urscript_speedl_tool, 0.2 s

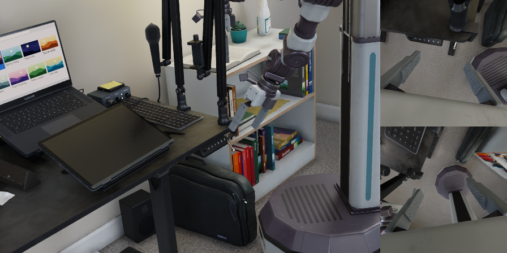R 61 534 1804, 0 100 0, -5 0 100, 104. L 101 701 1582, -51 86 9, 65 31 69, 104. Camera 1440, -4 40 92, 100 10 0

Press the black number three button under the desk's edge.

speedl(in_tool([0.000, 0.000, 0.000, 0.00, 0.00, 0.00]), a=5) # right
rq_move(0) # right
speedl(in_tool([0.000, 0.004, 0.004, 0.00, 0.00, 0.00]), a=5) # left
rq_move(0) # left
